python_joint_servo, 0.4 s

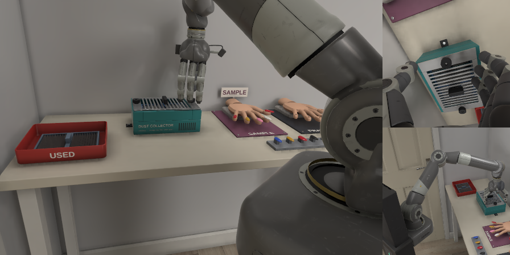R joints -12 50 -64 83 20 89 152, 616 -277 125, 2 0 -100, -58 81 -1, 116, tips 0 -71 176, 30 71 178, 0 69 178, -30 69 178. Torso joints 634. Base. Camera 31 415 347, 60 -71 -37, -75 -66 6
arm.servo_j([-0.204, 0.872, -1.119, 1.449, 0.354, 1.551, 2.658])
arm.gripper.move(0.116)
arm.move_thumb(0.000, -0.071, 0.176)
arm.move_index(0.030, 0.071, 0.178)
arm.move_middle(0.000, 0.069, 0.178)
arm.move_ring(-0.030, 0.069, 0.178)
torso.move(0.634)
base.move(0.000, 0.000, 0.000)

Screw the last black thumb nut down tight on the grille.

arm.servo_j([-0.305, 0.565, -1.084, 1.660, 0.350, 1.275, 2.197])
arm.gripper.move(0.120)
arm.move_thumb(0.000, -0.073, 0.175)
arm.move_middle(0.000, 0.070, 0.178)
arm.move_ring(-0.030, 0.071, 0.178)
